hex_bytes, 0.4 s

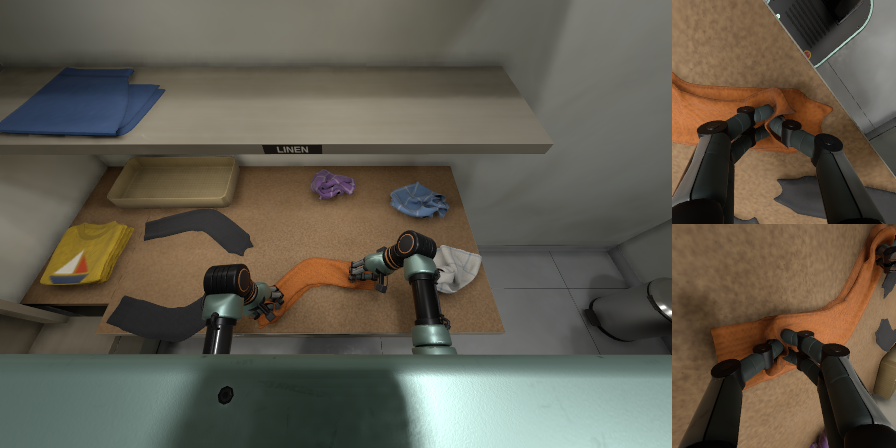R 59 735 272, -56 83 0, -82 -56 11, 0, tips 0 -9 145, 12 4 146, -12 3 146. L -189 739 177, 14 99 0, -69 10 -72, 0, tips 0 -7 141, 12 -19 145, -12 -20 145. Base. Head 0 58. Camera 1564, 0 85 53, 100 0 0

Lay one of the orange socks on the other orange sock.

8007EC7F281D800803FFF8006D988C80092E86C80091F86680080F7FD800800800FFF80094389880075383F800757833800800800800800
